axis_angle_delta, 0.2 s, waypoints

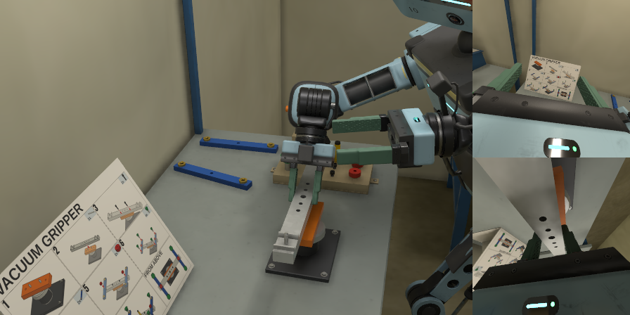R 478 75 146, 19 49 -85, -94 35 0, 40. L 472 370 437, 98 -15 -8, -16 -98 -9, 110. Base. Camera 659 1102 825, -3 -88 -48, -100 6 -5

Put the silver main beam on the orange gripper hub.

right position: -0.6 0.2 0.2; rotation: 0.80 -0.24 0.56 0.4; gripper: 3.0
left position: 0.0 0.0 0.0
base: 0.0 0.0 0.0
